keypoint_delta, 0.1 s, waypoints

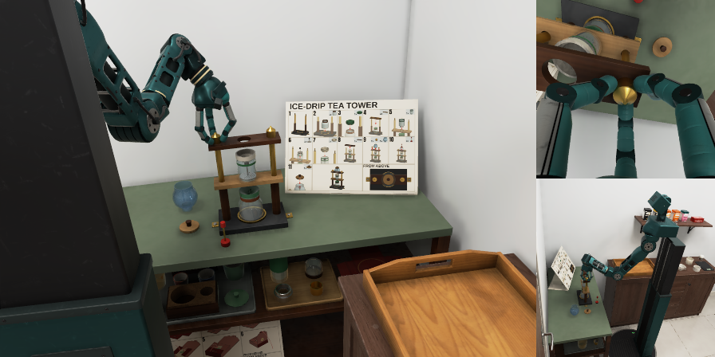R -174 460 1109, 0 100 0, -98 0 18, 21, tips 0 -19 153, 16 9 152, -16 9 153. Base. Camera 743, -3 47 88, 100 7 0

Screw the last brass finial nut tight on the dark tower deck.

R501500501504499514494499488t500496499i503501499m496502499 B500500500
